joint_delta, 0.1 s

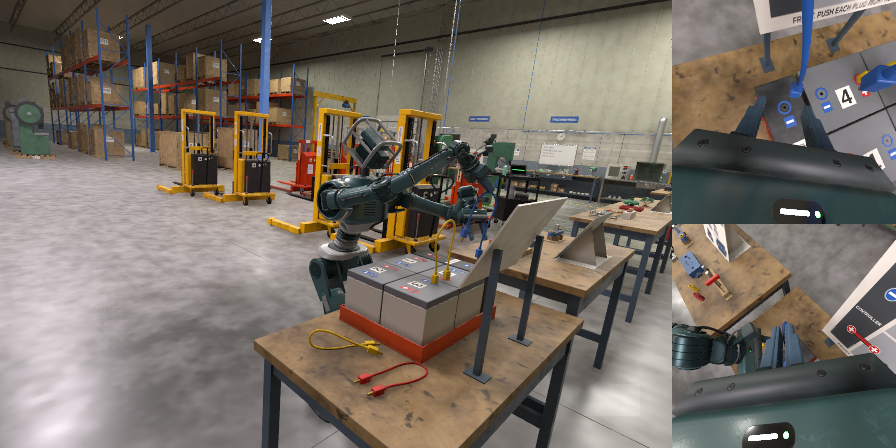R joints 105 6 -60 52 92 -77 -11, 605 67 530, 37 65 -66, 87 -49 0, 6. L joints 73 34 -52 101 62 -83 23, 573 106 327, 54 -33 -77, -53 -85 -1, 50. Torso joints 377. Base. Camera 1212 -1338 665, -70 69 -22, 69 72 7

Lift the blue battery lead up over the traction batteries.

R507455504424500509458494 B500500500
